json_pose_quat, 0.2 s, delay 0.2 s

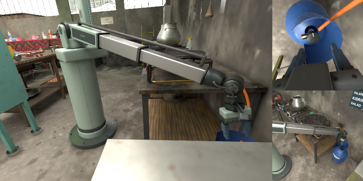R 1125 245 536, 21 8 -97, 68 70 20, 66. Camera 1225 -344 954, -73 56 -39, 63 77 -6
{"arm": {"position": [1.125, 0.245, 0.536], "rotation": [0.083, 0.377, 0.919, 0.077], "gripper": 0.066}}

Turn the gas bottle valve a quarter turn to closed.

{"arm": {"position": [1.131, 0.243, 0.498], "rotation": [0.028, 0.376, 0.925, 0.044], "gripper": 0.062}}
